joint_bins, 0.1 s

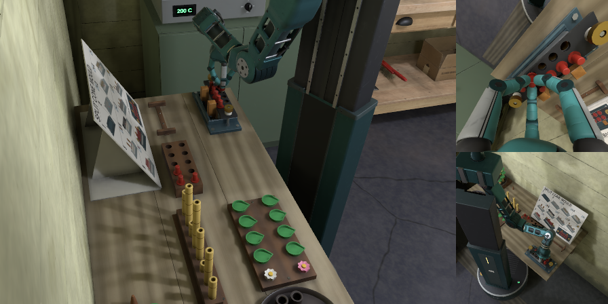R joints 103 20 80 -40 -98 -96, -69 -384 918, 0 1 -100, 97 -23 0, 8, tips 0 -12 152, 11 6 152, -12 7 152. Torso joints 811. Base. Camera 910 544 1741, -57 -51 -64, -70 71 6

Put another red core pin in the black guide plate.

128 128 126 128 130 129 0 128 128 128 128 128 128 128 128 128 128 128 128 128
